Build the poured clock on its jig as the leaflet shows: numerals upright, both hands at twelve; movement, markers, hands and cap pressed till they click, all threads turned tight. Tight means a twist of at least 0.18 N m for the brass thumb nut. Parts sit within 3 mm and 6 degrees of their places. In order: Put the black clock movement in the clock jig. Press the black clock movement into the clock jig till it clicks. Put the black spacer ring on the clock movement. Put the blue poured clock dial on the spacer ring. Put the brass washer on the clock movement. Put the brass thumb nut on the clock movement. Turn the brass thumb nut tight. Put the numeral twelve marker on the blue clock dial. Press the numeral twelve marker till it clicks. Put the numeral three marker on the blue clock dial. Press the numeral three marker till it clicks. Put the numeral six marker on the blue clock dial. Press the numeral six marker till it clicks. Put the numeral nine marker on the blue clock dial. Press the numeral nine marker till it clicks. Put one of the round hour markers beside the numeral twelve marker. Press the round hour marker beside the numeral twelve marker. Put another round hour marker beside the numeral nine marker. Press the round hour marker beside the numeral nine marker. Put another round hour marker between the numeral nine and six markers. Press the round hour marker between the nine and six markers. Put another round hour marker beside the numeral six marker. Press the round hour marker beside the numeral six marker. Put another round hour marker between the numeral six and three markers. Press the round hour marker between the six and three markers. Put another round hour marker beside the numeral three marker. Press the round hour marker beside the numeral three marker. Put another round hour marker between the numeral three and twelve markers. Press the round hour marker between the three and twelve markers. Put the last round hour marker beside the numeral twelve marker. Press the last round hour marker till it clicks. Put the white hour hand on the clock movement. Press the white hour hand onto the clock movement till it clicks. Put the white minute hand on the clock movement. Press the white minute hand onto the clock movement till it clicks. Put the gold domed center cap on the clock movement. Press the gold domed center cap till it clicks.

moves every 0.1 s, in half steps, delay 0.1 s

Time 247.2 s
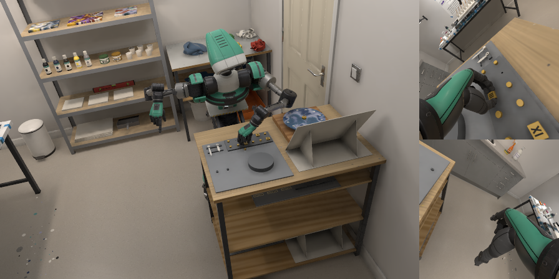C536 R399770661500600500486500401070t515488623i516602625m506544574r490540566l478539560e371764752 L517806650500600500598500518016t515470624i524439626m507438626r490460563l479460557e591778715

Lr500500497l500500498
hold
Lr500499497l500500498
Lt501490498i499506498m499505498r500500498
Lt500497499i500502499m500502499r500500501l501500500
Lt500501500i500499500m500499500l500500501
Lt500501500i500499500m500499500
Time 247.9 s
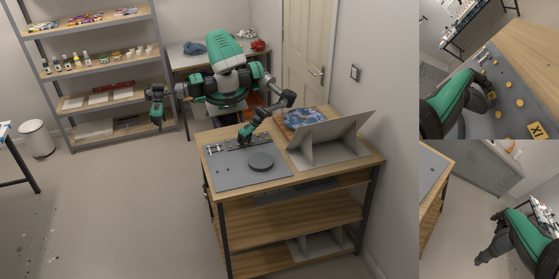C536 R399770661500600500486500401070t515488623i516602625m506544574r490540566l478539560e371764752 L517806650500600500598500518017t515471624i524438626m507438625r490460559l479460554e591778715

Lt500502500i500498500m500498500
Lt500502500i500498500m500498500
Lt500505500i500494500m500494500r500500501l500500501
Lt500503500i499492500m500496500r500500502l500500502
Li499493499r500499503
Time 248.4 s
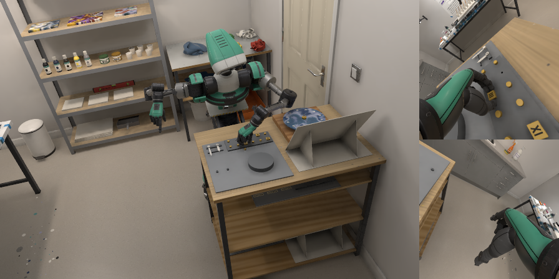C536 R400770661500600500486500401070t515488623i516602625m506544574r490540566l478539560e371764752 L517806650500600500598500518027t514475624i524434626m507433626r490460561l478460555e591778716

Lt501500500r500499503l500500502
Li501500500r500500502
L500496500i501502500r500500502l500500502
L498492499m499499500
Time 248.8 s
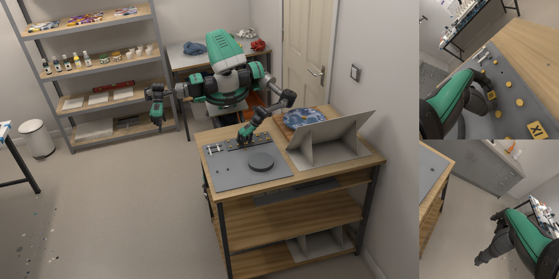C536 R400770661500600500486500401070t515488623i516602625m506544574r490540566l478539560e371764752 L517806650500600500598500518030t515475624i524429625m507432625r490459564l478460558e591778716

L498490499r500500502l501500501
L499492502r500501501
L499494502l501501501
hold
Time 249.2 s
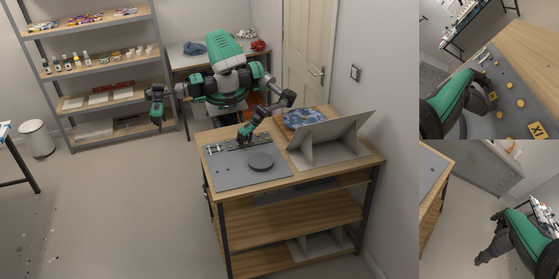C536 R399770661500600500486500401070t515488623i516602625m506544574r490540566l478539560e371764752 L517805650500600500598500518030t515475624i524431625m506431625r490460566l479460559e591777715

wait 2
L500502500
L502506501
L502508501
L503508499
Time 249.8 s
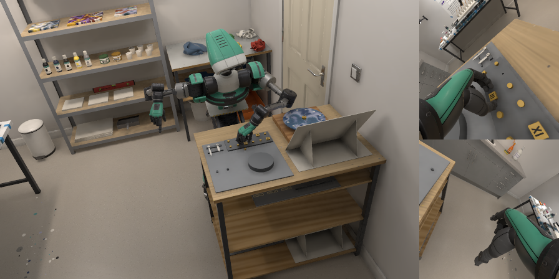C536 R400770661500600500486500401070t515488623i516602625m506544574r490540566l478539560e371764752 L517805650500600500598500518030t515475624i524431625m506431625r490460566l479461560e591778715

L500508500
L500508500
L500500500m501500500
hold
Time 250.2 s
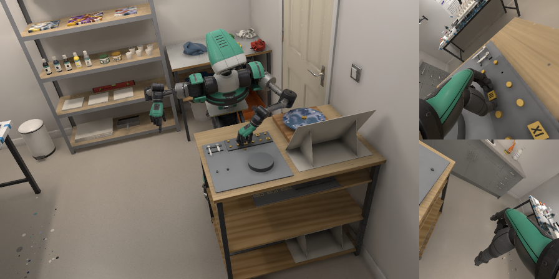C536 R400769662500600500486500401070t515488623i516602625m506544574r490540566l478539560e371764752 L517806650500600500598500518029t515475624i524431625m506431625r490460566l479461560e591778716

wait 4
Lm500501500
Lt500496500i500504500m500505500
hold
Lt500496500i500504500m500505500
Lt500496500i500504500m500505500
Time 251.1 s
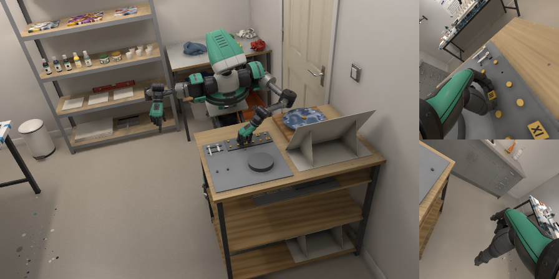C536 R400770661500600500486500401070t515488623i516602625m506544574r490540566l478539560e371764752 L517806650500600500598500518023t515473624i524434625m507435625r490460566l479461560e591778715

Lt500496500i500504500m500505500
L499500502t500499500i500504500m499500500
Lt500497499i499500500m500501499
Lt500492498i499502499m500503498r500500498l500500498
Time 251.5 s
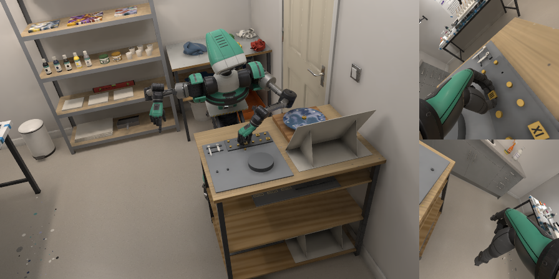C536 R399770661500600500486500401070t515488623i516602625m506544574r490540566l478539560e371764752 L517806650500600500598500518018t515471625i524437625m506438626r490460566l479461560e591778715

Lt501487496i499504498m500506497r500500497l500500497
Li499505499m499507498l501500497
Li499505499r500500497l501499497
L500498500r500500497
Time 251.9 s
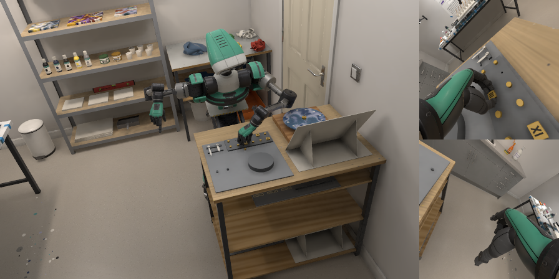C536 R400770661500600500486500401070t515488623i516602625m506544574r490540566l478539560e371764752 L517806650500600500598500518017t515469624i524437625m506438625r490460563l479461557e591778715

Lr500500497l500500498
Lr500500497l500500498
hold
L500494500t501489497i500506498r500499497l500499498
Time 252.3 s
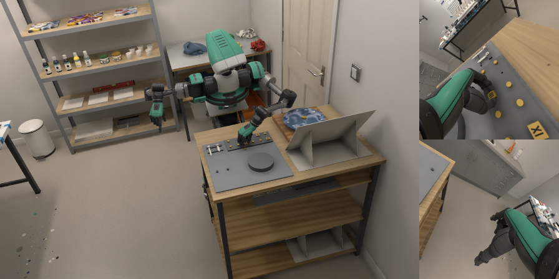C536 R400770661500600500486500401070t515488623i516602625m506544574r490540566l478539560e371764752 L517806650500600500598500518016t515469624i523437625m506438625r491460560l479460554e591778715

L500486500
L500472500
L502460501r499499499l500499499
L509440504
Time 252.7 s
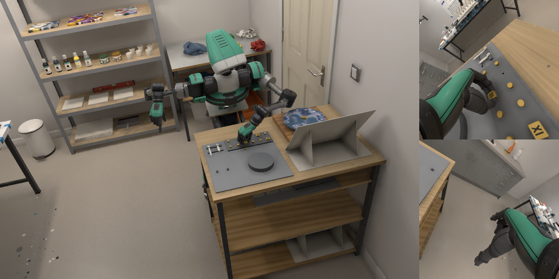C536 R400770661500600500486500401070t515488623i516602625m506544574r490540566l478539560e371764752 L517804650500600500598500518016t515469624i524437625m506439625r491459557l479459552e591777715

L520424509
L547434522r500499499
L577462534
L596484541e566498553
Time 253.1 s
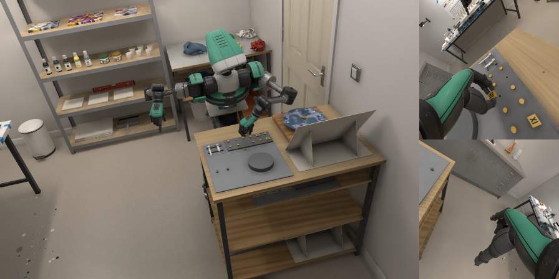C536 R399770661500600500486500401070t515488623i516602625m506544574r490540566l478539560e371764752 L522790652500600500598500518016t515469624i524437625m506439625r490458557l478459551e593772716

L601496543
L601500543
L600502545501498498500
L600500545
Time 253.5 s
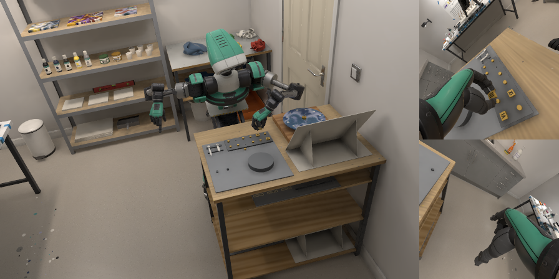C536 R400770661500600500486500401070t515488623i516602625m506544574r490540566l478539560e371764752 L542788661500600500598500518016t515469624i524437625m506439625r490458556l478459551e606773727

L603500544
L603500544502500501500e541492568
L601500543e537488568
L597502543
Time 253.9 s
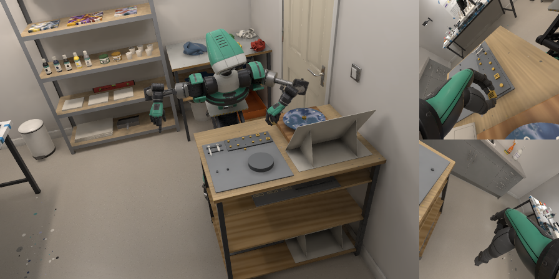C536 R400770661500600500486500401070t515488623i516602625m506544574r490540566l478539560e371764752 L564788669500600499598500519016t515469624i524437625m506439625r490458556l478459551e616773742

L593504542
L573508532
L546514519
L523514508
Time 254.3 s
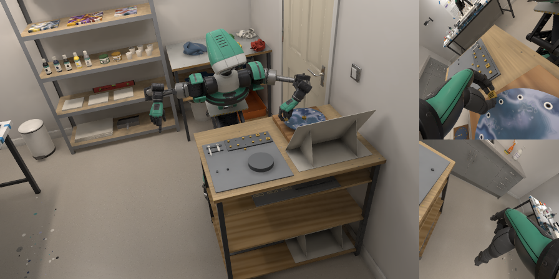C536 R400769662500600500486500401070t515488623i516602625m506544574r490540566l478539560e371764752 L584790678500600499598500519016t515469624i524437625m506439625r490458556l478459551e622771755

L509508504
L504502502
hold
hold
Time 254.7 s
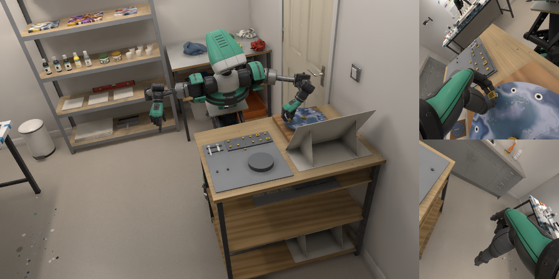C536 R400770661500600500486500401070t515488623i516602625m506544574r490540566l478539560e371764752 L586791678500600500598500519016t515469624i524437625m506439625r490458556l478459551e622771756

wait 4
L499500502
L496502503500506500500
L494502504500510500500
hold
L497502501
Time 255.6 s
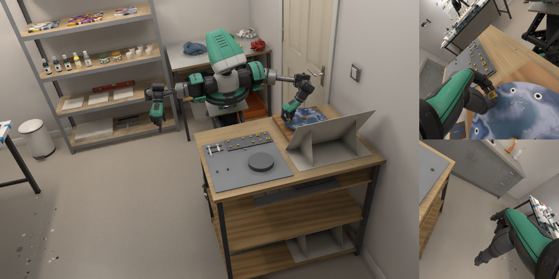C536 R400770661500600500486500401070t515488623i516602625m506544574r490540566l478539560e371764752 L585792679500600500599500515016t515469624i524437625m506439625r490458556l478459551e622772756

L499504502
L499508502
L500510500
L500510500
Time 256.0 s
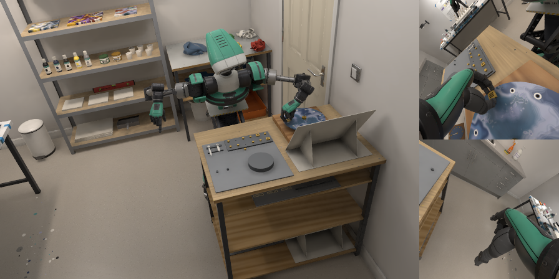C536 R400770661500600500486500401070t515488623i516602625m506544574r490540566l478539560e371764752 L585793679500600500599500515016t515469624i524437625m506439625r490458556l478459551e622772756

L500510500
L500508500t500489497i499505498r500499500
hold
L502502501
